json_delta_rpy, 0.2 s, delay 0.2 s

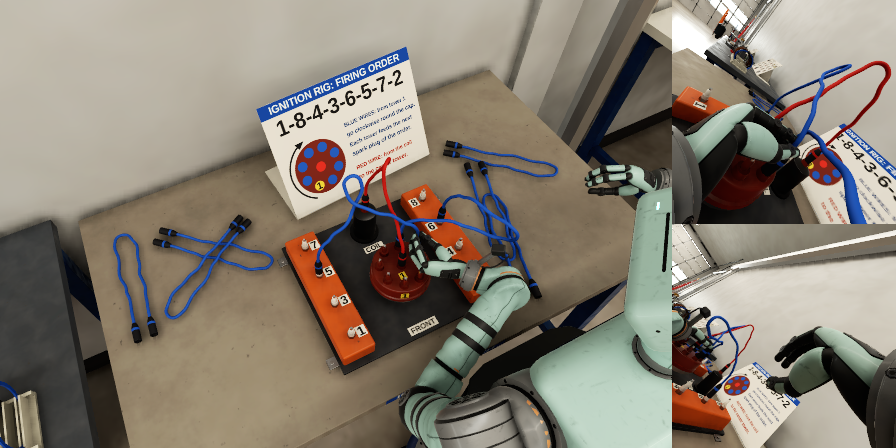R 359 -285 237, 51 71 -48, 24 42 87, 22, tips 12 22 104, 20 57 105, 5 57 105. L 447 70 166, 100 0 1, 0 -100 2, 2, tips 14 -30 106, 21 -45 106, 6 -45 107. Base. Camera 5 449 1052, 52 -23 -83, -44 -90 -3

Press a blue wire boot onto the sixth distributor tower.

{"right": {"position": {"x": -0.7, "y": -0.1, "z": 0.1}}, "left": {"position": {"x": -0.7, "y": -0.1, "z": -1.3}, "grip": 0.00}}
